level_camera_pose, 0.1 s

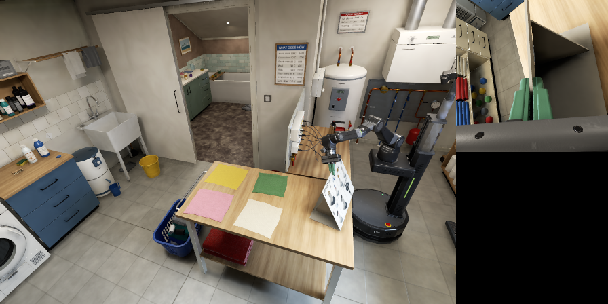R 589 994 1124, -6 68 -73, -72 48 50, 3. Base. Camera 1252, -5 56 83, 100 9 0
R647749531494568427428548550003 B500500500

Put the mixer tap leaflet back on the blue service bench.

R650741532494568427428548550000
